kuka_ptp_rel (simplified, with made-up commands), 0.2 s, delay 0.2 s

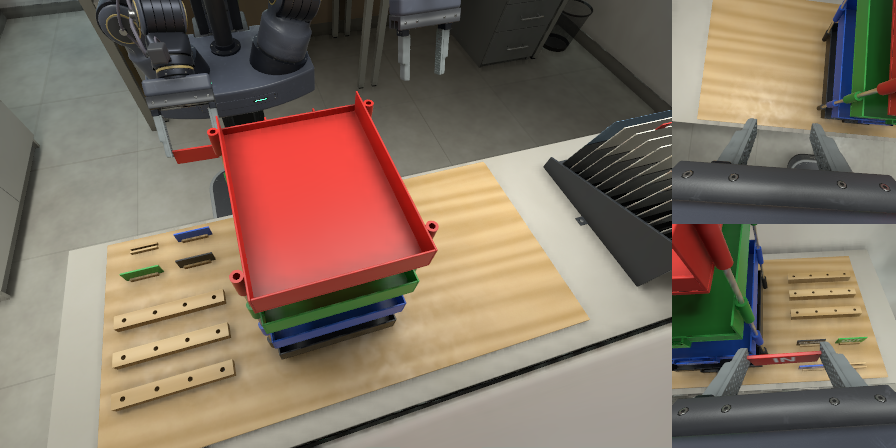R joints -82 40 -70 121 6 7 14, 493 -96 262, 70 -3 -71, 0 -100 5, 79. L joints 5 7 -2 91 -18 55 -4, 505 343 352, 42 0 -91, 1 -100 0, 60. Torso joints 587. Base. Camera 1012 9 749, -50 17 -85, 29 96 3

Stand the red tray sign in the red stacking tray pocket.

R: PTP_REL {A1 -3.48, A2 2.64, A3 -0.45, A4 -6.15, A5 0.16, A6 7.61, A7 3.62}
R: GRIP(75.4)
L: PTP_REL {A1 0.01, A2 0.03, A3 -0.01, A4 0.05, A5 -0.01, A6 -0.08, A7 0.01}
